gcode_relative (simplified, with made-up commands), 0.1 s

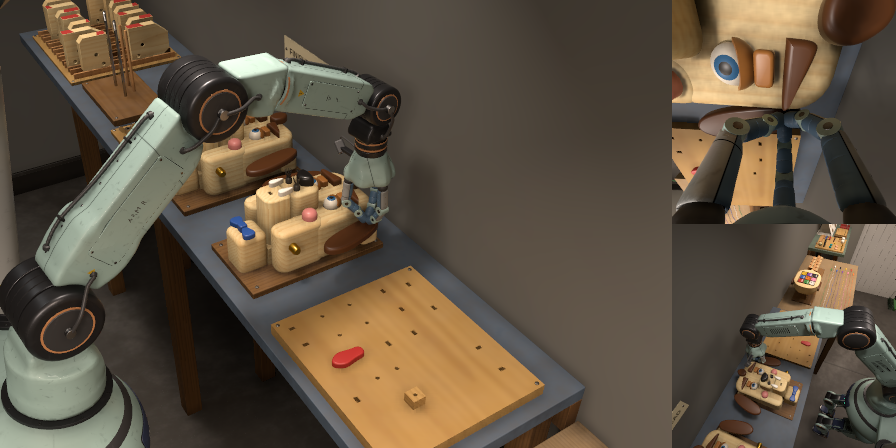R 562 138 81, 1 0 -100, 96 -29 0, 0, tips 0 -7 144, 6 3 145, -5 4 145. Base. Camera -16 -933 957, 35 73 -59, 91 -42 2

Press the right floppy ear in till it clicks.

G91 G1 X0.1 Y0.1 Z5.3 A0.0 B0.0 C0.0 S37.2
M100 (thumb) 0.0 -1.4 0.9
M100 (index) 1.0 0.9 1.4
M100 (middle) -1.5 0.6 1.4
